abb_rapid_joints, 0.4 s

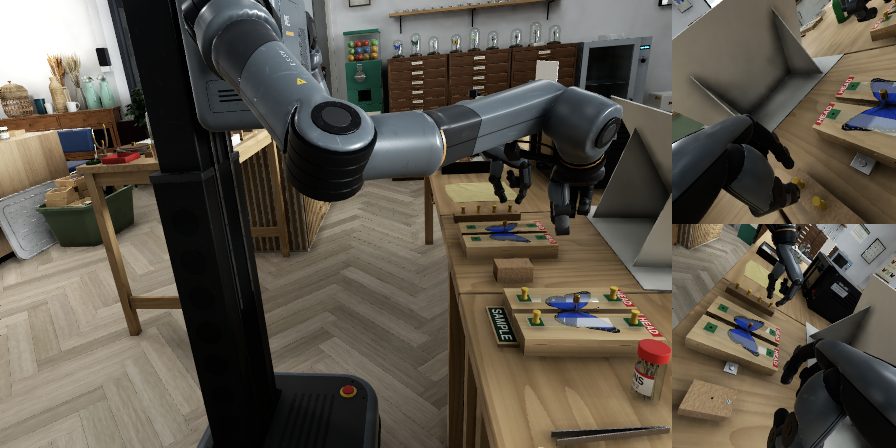R joints 33 47 -37 97 77 -63 -35, 580 -149 95, 1 0 -100, 34 94 0, 16, tips 17 24 108, 26 69 109, 6 43 74, -13 40 66. L joints 6 18 -19 105 19 -63 2, 570 154 56, 7 -5 -100, -91 40 -8, 8, tips 17 -29 124, 25 -63 125, 6 -44 75, -13 -41 67. Torso joints 663. Base. Camera 323 -887 395, -16 92 -35, 99 13 -8
T_ROB_R: MoveAbsJ [32.8,46.9,-37.3,96.5,76.9,-62.9,-35.5], vmax, fine, tool0;
T_ROB_R: g_MoveTo 16.4;
T_ROB_R: Set_thumb [16.8,23.5,107.8];
T_ROB_R: Set_index [26.0,69.3,109.1];
T_ROB_R: Set_middle [5.6,43.5,74.4];
T_ROB_R: Set_ring [-13.1,40.2,66.2];
T_ROB_L: MoveAbsJ [6.5,17.5,-19.1,105.1,19.3,-62.7,1.8], vmax, fine, tool0;
T_ROB_L: g_MoveTo 7.9;
T_ROB_L: Set_thumb [17.0,-29.1,123.6];
T_ROB_L: Set_index [24.9,-63.0,125.1];
T_ROB_L: Set_middle [5.6,-43.9,75.0];
T_ROB_L: Set_ring [-13.1,-40.5,67.2];
Set_torso [663.5];
Set_base [0.0,0.0,0.0];

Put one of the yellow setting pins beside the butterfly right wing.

T_ROB_R: MoveAbsJ [32.7,46.9,-37.4,96.7,76.8,-62.9,-35.4], vmax, fine, tool0;
T_ROB_R: g_MoveTo 16.6;
T_ROB_R: Set_thumb [16.8,23.6,107.8];
T_ROB_R: Set_index [26.2,69.3,109.1];
T_ROB_R: Set_middle [5.6,43.5,74.3];
T_ROB_R: Set_ring [-13.3,39.9,66.3];
T_ROB_L: MoveAbsJ [5.9,17.5,-19.3,103.6,19.3,-60.6,1.1], vmax, fine, tool0;
T_ROB_L: g_MoveTo 8.1;
T_ROB_L: Set_thumb [16.9,-29.1,123.7];
T_ROB_L: Set_index [24.9,-62.7,125.4];
T_ROB_L: Set_middle [5.6,-43.9,75.3];
T_ROB_L: Set_ring [-13.1,-40.1,67.1];
